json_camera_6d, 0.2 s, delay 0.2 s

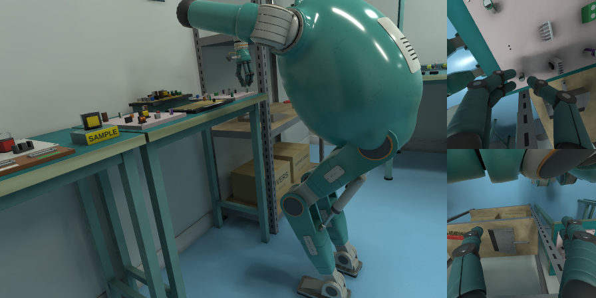R 356 -520 1245, 12 95 30, -61 31 -73, 126, tips 0 -75 146, 12 74 147, -12 74 147. L 97 -301 1255, 12 95 30, -49 -20 85, 17, tips 0 18 145, 12 -17 147, -12 -16 147. Base. Camera 949, -12 -95 -29
{"right": {"position": [0.356, -0.520, 1.245], "rotation": [0.780, 0.099, -0.617, -0.614, 0.309, -0.727], "gripper": 0.126, "thumb": [0.000, -0.075, 0.146], "index": [0.012, 0.074, 0.147], "middle": [-0.012, 0.074, 0.147]}, "left": {"position": [0.097, -0.301, 1.255], "rotation": [-0.865, 0.246, -0.437, -0.487, -0.205, 0.849], "gripper": 0.017, "thumb": [0.000, 0.018, 0.145], "index": [0.012, -0.017, 0.147], "middle": [-0.012, -0.016, 0.147]}, "base": [0.000, 0.000, 0.000]}

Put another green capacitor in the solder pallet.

{"right": {"position": [0.356, -0.520, 1.245], "rotation": [0.780, 0.099, -0.617, -0.614, 0.308, -0.727], "gripper": 0.126, "thumb": [0.000, -0.075, 0.146], "index": [0.012, 0.074, 0.147], "middle": [-0.012, 0.074, 0.147]}, "left": {"position": [0.098, -0.299, 1.256], "rotation": [-0.860, 0.252, -0.443, -0.494, -0.200, 0.846], "gripper": 0.018, "thumb": [0.000, 0.018, 0.146], "index": [0.012, -0.018, 0.147], "middle": [-0.012, -0.016, 0.147]}, "base": [0.000, 0.000, 0.000]}
